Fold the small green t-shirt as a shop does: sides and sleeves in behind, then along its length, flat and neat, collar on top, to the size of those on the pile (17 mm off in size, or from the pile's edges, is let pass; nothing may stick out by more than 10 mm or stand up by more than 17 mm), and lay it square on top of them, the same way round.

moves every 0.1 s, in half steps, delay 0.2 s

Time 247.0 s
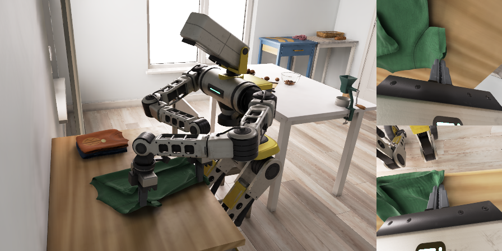C524 R518674511505600495549493413003e467621568 L469665462494600497549501413003e542601450

R497490505490500493500 L488468523495500502500
R496492507490500493500 L484470525493500501500
R498492508489500494500 L486474526494500499500
R497492510489500494500 L485476528496498500500
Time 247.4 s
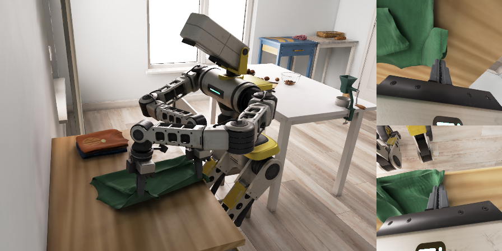C524 R517672512510599488547485413003e463622573 L466657467493600493549497413003e539597452

R495494509490500493500 L483478532495498502500
R493494510489500492500 L479482534493500501500
R494496511489500492500 L479486534493500501500
R494498511488500493500 L480490537493500501500
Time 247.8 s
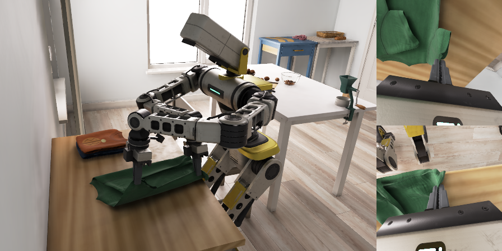C524 R516670514515597480546475415003e459623580 L463652473493599489549494413003e533594455

R493498512488500493500 L479494539494500499500
R492500514490500493500 L479504539492498498500
R493502512489500494500 L481512535491498500500
R494504511488502493500 L480516533489498499500
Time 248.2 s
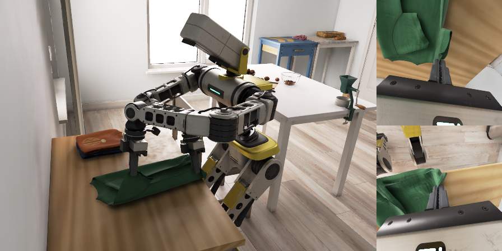C524 R515670517520594471545465418003e456626588 L458650482494598484550489414003e526593461

R493504512488502493500 L480516533489498499500
R493504512489500494500 L482518533489498499500
R494504511489500494500 L483520532489498499500
R494506511489500494500 L484522530489500499500
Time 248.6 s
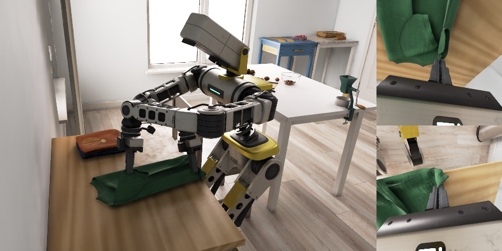C524 R513670520524590463542456421003e454629596 L454654489495597476551482416003e518594468

R494504511489500494500 L484522530490500497500
R495504509489500494500 L485522528490498497500
R495506509489500494500 L485522528491498500500
R495506509491500495500 L486524526491498500500
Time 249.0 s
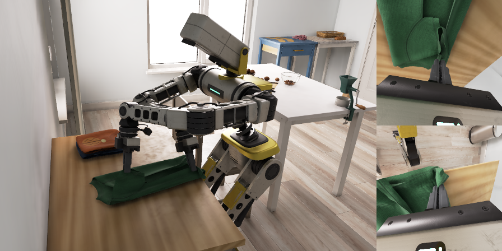C524 R512671522528585456540448424003e453631604 L450658496497595468551474418003e511596476

R495506509492500494500 L485522524492498498500
R495506509491500495500 L485522524492498498500
R495506509491502495500 L488524523492500498500
R496504507493502496500 L489522521491500500500
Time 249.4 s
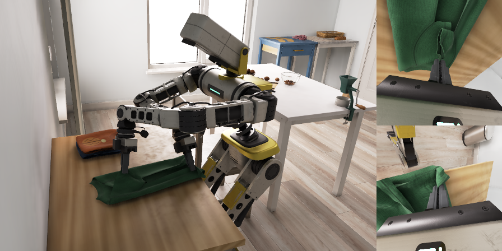C524 R511673524531581450538441428003e453633611 L447663502498593462553468421003e506599484

R495504504493500496500 L490520519493498501500
R497506505493500496500 L491520516494498499500
R497506505495500497500 L492518514
R498504504495500497500 L492516514496500500500
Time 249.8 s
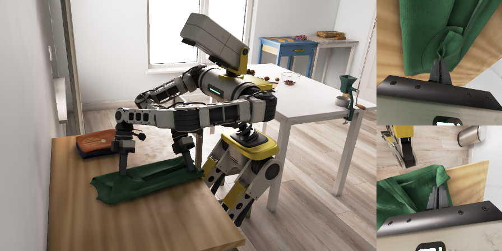C524 R510674525533577445536436432003e454635617 L444668506499590457553464424003e503602492

R498502504 L493514512496500500500
R498502504498500499500 L496508507
R500500500498500499500
hold
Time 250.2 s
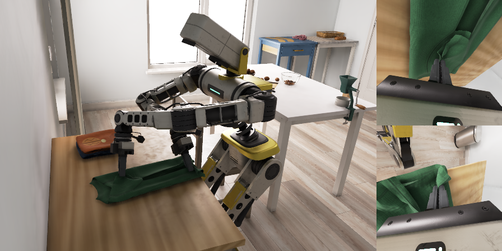C524 R509674526534575443534434434003e454636620 L443672509500589454553461425003e501604496

hold
hold
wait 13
L502496496
R501498498502500501500 L504490493503500499500
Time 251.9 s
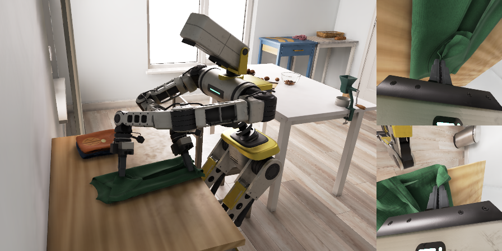C524 R509674526535574443534433434003e454636620 L443672509500589454553461425003e501604496

R502494496504500502500 L508482486506500501500
R503492495504500502500 L510476481508502502500
R503490495505500503500 L514472478508502502500
R503490495505500503500 L515468476510502503500
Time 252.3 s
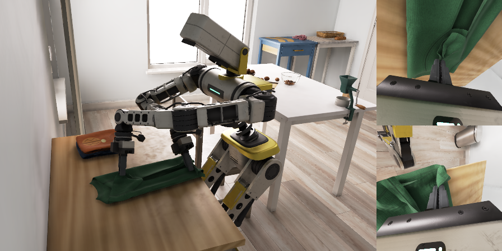C524 R510673526534576444535435433003e454635618 L444668506499591457553464423003e503602490

R504488493505500503500 L516466475510502503500
R504490493505500503500 L513466475510502503500
R503490495505500503500 L512470477510502503500
R502492496505500503500 L510474481508502502500
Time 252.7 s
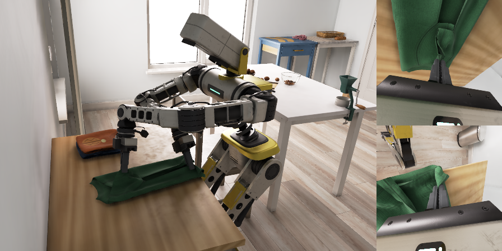C524 R511671524532579447536439430003e453633613 L448661501496593464552472420003e508597480

R502494496 L508480486506502501500
R501496498502500501500 L506488492
L501496498
R500500500 L497504505
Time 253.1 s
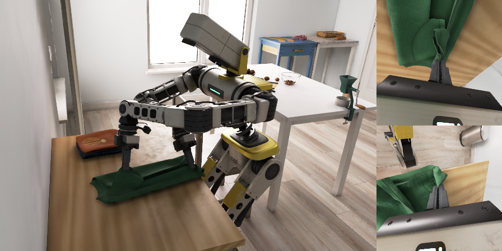C524 R511670524531581450537441428003e452632610 L450656498494595469551476418003e512595475

R498504504498500499500 L493510512498500499500
R497506505496500498500 L491514516496498500500
R496506507496500498500 L489516521494498499500
R496508507496500498500 L488520523
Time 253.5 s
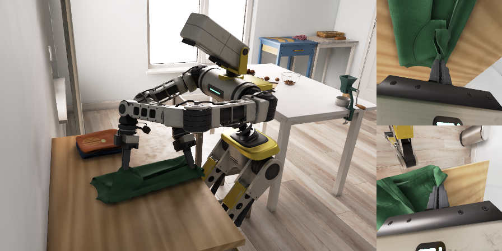C524 R511670524531580449537440429003e453633611 L448658500495594467552475418003e510595477

R496508507496500498500 L487524525494500499500
R496508507495500497500 L484524525494498499500
R495508509495500497500 L484524525494498499500
R495508509496500498500 L487526525494500499500
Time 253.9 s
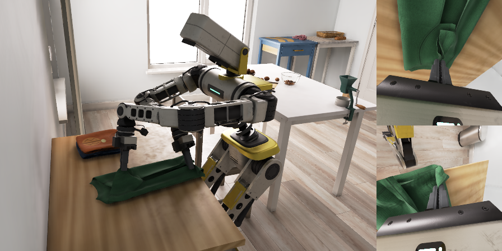C524 R510672526533578446536437431003e453634616 L445663505496593463552470420003e506598485

R496508507496500498500 L487526525494500499500
R496508507496500498500 L488526523494498499500
R497506505496500498500 L490522519494498499500
R497504505496500498500 L491518516
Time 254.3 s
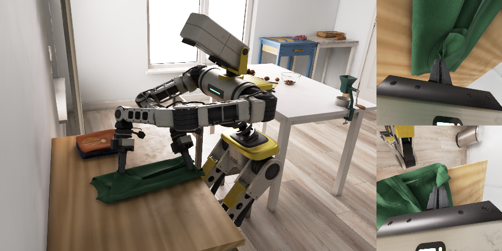C524 R509674527534576444535435433003e453635620 L442669510498591459553466422003e502602494

R498504504 L494514511498500499500
R499502502498500499500 L496508507
hold
hold
